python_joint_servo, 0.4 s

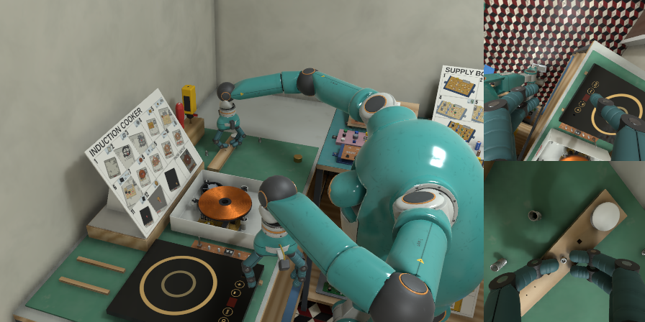R joints 70 74 -67 59 -87 79 -29, 514 -534 19, -3 -3 -100, -87 -50 4, 14, tips 0 -16 129, 12 15 130, -12 15 130. L joints 87 94 -59 129 -72 92 68, 341 292 198, -1 0 -100, 98 18 -1, 78, tips 0 48 146, 12 -47 147, -12 -47 147. Torso joints 469. Base. Camera 366 1004 976, 5 -83 -55, -100 -7 1
right.servo_j([1.223, 1.293, -1.173, 1.034, -1.511, 1.385, -0.512])
right.gripper.move(0.014)
right.move_thumb(0.000, -0.016, 0.129)
right.move_index(0.012, 0.015, 0.130)
right.move_middle(-0.012, 0.015, 0.130)
left.servo_j([1.516, 1.637, -1.021, 2.251, -1.249, 1.601, 1.188])
left.gripper.move(0.078)
left.move_thumb(0.000, 0.048, 0.146)
left.move_index(0.012, -0.047, 0.147)
left.move_middle(-0.012, -0.047, 0.147)
torso.move(0.469)
base.move(0.000, 0.000, 0.000)

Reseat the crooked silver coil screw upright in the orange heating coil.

right.servo_j([1.224, 1.298, -1.172, 1.046, -1.511, 1.388, -0.504])
right.move_thumb(0.000, -0.016, 0.130)
right.move_index(0.012, 0.014, 0.130)
left.move_thumb(0.000, 0.049, 0.146)
left.move_middle(-0.012, -0.048, 0.147)
